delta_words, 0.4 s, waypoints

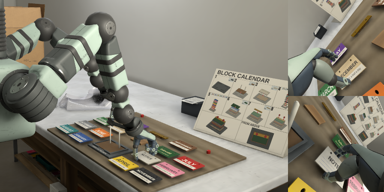R 20 542 1270, 2 100 -1, 79 -1 61, 54, tips 13 6 104, 20 73 105, 5 73 105, -8 34 53. L -85 494 1556, 1 100 1, -78 1 -62, 66, tips 13 0 104, 19 -79 106, 5 -78 105, -8 -34 55. Base. Camera 566, 1 25 97, 100 -4 0

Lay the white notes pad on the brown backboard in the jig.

R left 1 up 6 away 1 close 15t500507500i500496500m500496499r500500497 L right 0 close 1t500500500i500500500m500500500r500500501 B500500500
